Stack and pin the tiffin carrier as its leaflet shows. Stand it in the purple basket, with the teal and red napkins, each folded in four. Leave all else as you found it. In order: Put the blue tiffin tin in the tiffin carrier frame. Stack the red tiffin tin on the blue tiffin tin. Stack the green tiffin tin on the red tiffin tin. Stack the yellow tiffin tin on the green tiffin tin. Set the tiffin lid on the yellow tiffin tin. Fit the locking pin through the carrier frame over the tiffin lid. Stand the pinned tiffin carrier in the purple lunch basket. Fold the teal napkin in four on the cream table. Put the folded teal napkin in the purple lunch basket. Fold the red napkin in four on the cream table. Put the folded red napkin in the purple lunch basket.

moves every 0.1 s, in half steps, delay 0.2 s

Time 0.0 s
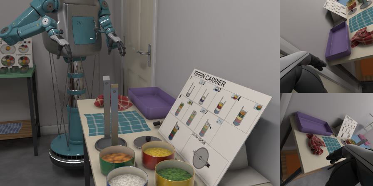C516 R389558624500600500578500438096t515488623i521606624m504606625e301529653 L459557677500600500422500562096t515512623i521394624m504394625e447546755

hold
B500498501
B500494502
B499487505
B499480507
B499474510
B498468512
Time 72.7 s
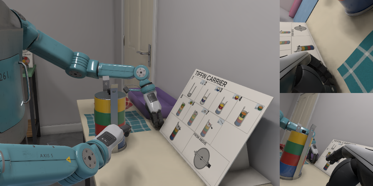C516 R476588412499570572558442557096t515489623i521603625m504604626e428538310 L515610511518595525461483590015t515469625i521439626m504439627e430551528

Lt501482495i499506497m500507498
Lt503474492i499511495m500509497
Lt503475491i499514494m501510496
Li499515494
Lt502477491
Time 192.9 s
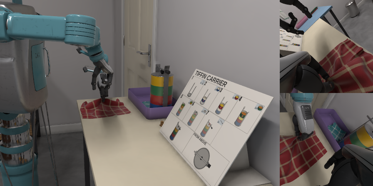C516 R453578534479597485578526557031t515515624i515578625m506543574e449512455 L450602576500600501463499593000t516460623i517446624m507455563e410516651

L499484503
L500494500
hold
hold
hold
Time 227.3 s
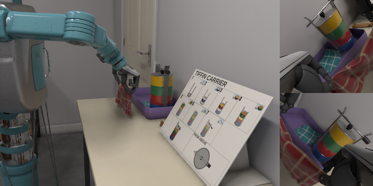C516 R489581537499600500589500546000t516540622i516555624m507545563e450511457 L474581587500600500401500489000t516459622i516445623m507455563e415512647

R510498519499502498500 L510498519
R504498507 L503500505
Rt502514495
hold
hold
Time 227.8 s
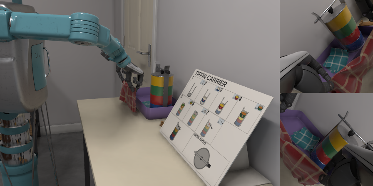C516 R492581542500600500590500544000t516540622i516555624m507545563e451511463 L477580592501600500401501489000t516459622i516445623m507455563e413511648

Rt502514495
Ri503486494
hold
Rt501514494
hold
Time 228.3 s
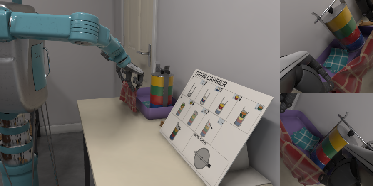C516 R492581542500600500590500544000t516541623i517555624m507545563e451511463 L477580592501600500401501489000t516459622i516445623m507455563e413511648

hold
hold
hold
hold
hold
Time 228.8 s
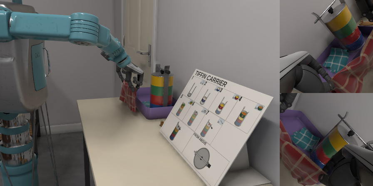C516 R492581541500600500590500544000t516541623i518555624m507545563e451511463 L477580592501600500401501489000t516459622i516445623m507455563e413511648

hold
hold
hold
R492516497e499502498 L492516497
R481532494 L481532494
R462536488 L463536490
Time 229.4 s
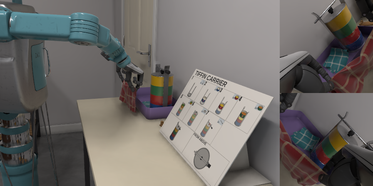C516 R492581541500600500590500544000t516541623i518555624m507545563e451511463 L477580592501600500401501489000t516459622i516445623m507455563e413511648

R450530483 L449530484
R443530482 L443528482e495514503
R443530482 L443530482
R444534484e495520482 L444534484
R446536483e495522487 L446538483499500503500
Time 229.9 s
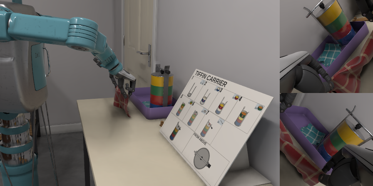C516 R481589538501600500590499544000t516541623i518555624m507545563e450516459 L466588589501600500401501489000t516459622i516445623m507455563e411516649

R447540485e494526489 L449540484
R450542486 L451540485
R450542486 L450542486
R450542483 L450542486
R451542485 L449542484
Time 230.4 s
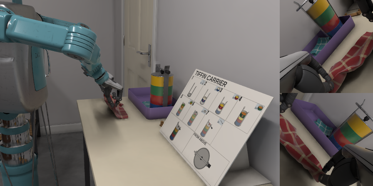C516 R467599534500600500590500544000t516541623i518555624m507545563e448523455 L452598585500600500401500489000t516459622i516445623m507455563e410523649

R452542487e491532496 L451542485e500534487
R458536488e492526497 L459536487e501528488
R468526490e492520497 L469526492e500524491
R483514493 L484514495
R495506498 L495506498
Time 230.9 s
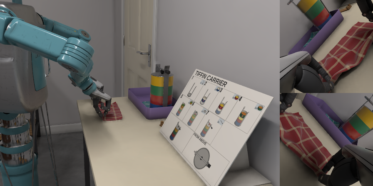C516 R453610530500600500590500544000t516541623i518555624m507545563e445533453 L439610581500600500401500489000t516459622i516445623m507455563e409534646

hold
L500500500
hold
Ri501486494
Rt500507497i500492497m500499503 Lt501494498i501506498m500500502
Rt499493500i498505500m500499506 Lt500507501i500494501m500501508
Rt499484501i498514501 Lt500517502i499486502m500501507
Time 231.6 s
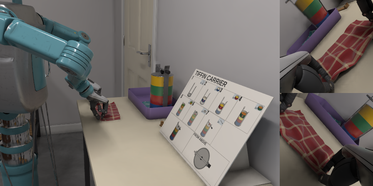C516 R452612530500600500590500544000t516541623i518555624m507545563e445534453 L437611581500600500401500489000t516459622i516445623m507455563e409535646

Rt499482502i498516502m499499508 Lt499518502i498484502m500501509
Rt500487501i499511501 Li499490501
Rt500495501m500500505 Lt500505500
Lt500501500
hold
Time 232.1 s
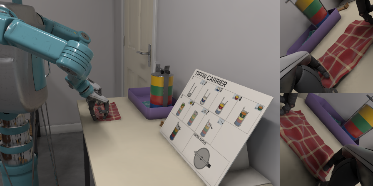C516 R452612530500600500590500544019t515523624i516570625m506543573e445534453 L437611581500600500401500489019t515477624i515430625m507457574e409535646

hold
R500496500 L500496500
R500480500 L500480500
R500460500 L500460500
R502444499500498500500 L502446499502504499500
R504436495499494503500t500499500e509448486 L504440498503508501500t500502500i500498500e506462508
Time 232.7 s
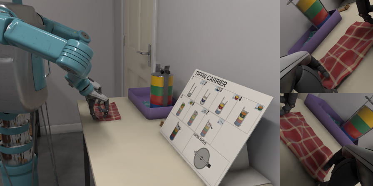C516 R452607530500600500590500544019t515523625i515571625m507544574e445531452 L437607581500600500401500489019t515477624i515429625m507457574e409533647

R509438491496486505500 L511446494507518501500e511456508
R511448487492478506500i500501500 L515458490509528500500t500503500i500498500e511458503
R511458487493476508500t500499500 L516470487510534502500i500498500
R512464489495476507500t500499500i500501500 L517478489510536502500t500503500i500498500
R514466488495476507500 L517480489510536502500i500498500
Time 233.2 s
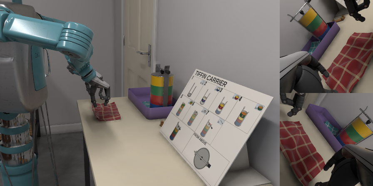C516 R454593527496600496582505557020t515522625i515572625m507544574e447516447 L440594579500600506400500509022t515479624i515427625m507457574e411522648

R515466485493474508500t500498500i500501500 L517480489510534502500t500502500i500498500
R515468485493474508500 L517480489510534502500t500502500i500498500
R514468488493476508500t500498500i500502500 L517482489510534502500t500502500i500498500
R514466488493476508500 L517482489510534502500t501503500i500497500e512462493
R513468486495476507500 L517480489510534502500
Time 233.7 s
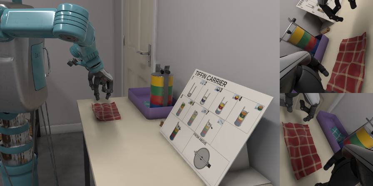C516 R457585524492599489568513572023t515521625i516573625m507544574e446506444 L444589577502599514407496537026t515482624i515424625m507457574e413516648

R511470487496478505500t500499500 L515482490510530502500t500503500i500497500
R509474491496480505500e495470498 L511486492507526501500
R505486497e498480505 L507492496504516500500i500499500
R503496501
R500500500 L500500500
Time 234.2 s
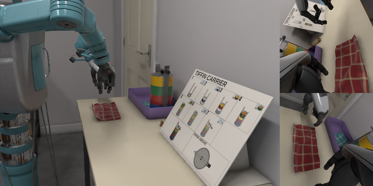C516 R460577521489598483552520583024t515519625i515574625m507544574e444497442 L448585574506597522421492560032t515485624i515421625m507457574e416508646

hold
L499502498498502501500
L503512492496512502500
L507526483496522502500
L509534477495528503500
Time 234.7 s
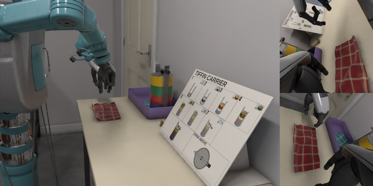C516 R460577521489598483552520583025t515519625i515574625m507544574e444496442 L448585574506598521422492563032t515486624i515421625m507457574e416507646

L511534474493532504500
L511534474491534505500
L509536475493532504500
L509536475493532504500e523500475
L509536475493534504500e528492467
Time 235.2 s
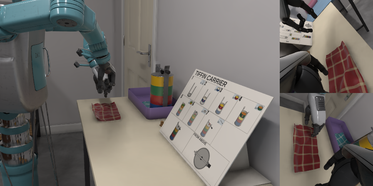C516 R460577521489598483552520583025t515519625i515574625m507544574e444496442 L451595566508599513445493584032t515486624i515421625m507457574e419510642

L509536475491534505500e530494462
L509536475491532505500e531496456
L509536477493526504500e532494454
L507534483496520500500e530492453
L504532491497512499500e520502465
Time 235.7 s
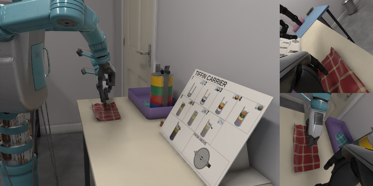C516 R460577521489598483552520583025t515519625i515574625m507544574e444496442 L453605559507600504472498596032t515486624i515421625m507457574e427508631

L503528496e510512481
L500528500e503522494
L500524500e500524500
L500514500500500500500e497518504
Lt500498500i500501500e500506500
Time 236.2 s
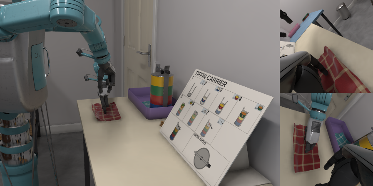C516 R460577521489598483552520583025t515519625i515574625m507544574e444496442 L454612558507600502477499597032t515486624i515421625m507457574e430510626

Lt500493500i500506500m500500499
Lt501486499i501512499m500500497
Lt502482497i502516497
Lt502484497i502515497m500500497
Lt501492499i501507499m500500497
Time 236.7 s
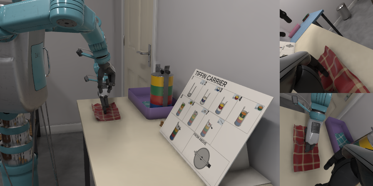C516 R460577521489598483552520583025t515519625i515574625m507544574e444496442 L454613558507600502477500597016t515475623i516432624m507457572e430511626

Lt500500501i499500501m500500497
Li499497501
Lt500506502i499494502m500500502
Lt499510502i499491502m499499504
Lt499511502i499490502
